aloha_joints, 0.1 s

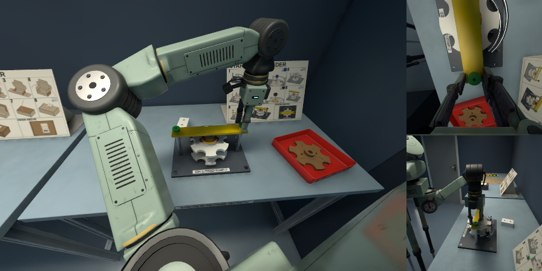R joints -11 119 71 102 58 100 -162, 512 -323 165, 0 0 -100, 89 -46 0, 35. Torso joints 607. Base. Head -25 43. Camera 231 -35 461, 66 -31 -69, -43 -90 0
[-0.196, 2.071, 1.238, 1.786, 1.005, 1.752, -2.826, 0.29, 0.607, 0.000, 0.000, 0.000, -0.440, 0.758]

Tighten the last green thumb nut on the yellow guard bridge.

[-0.196, 2.071, 1.238, 1.787, 1.004, 1.750, -2.829, 0.29, 0.607, 0.000, 0.000, 0.000, -0.440, 0.758]
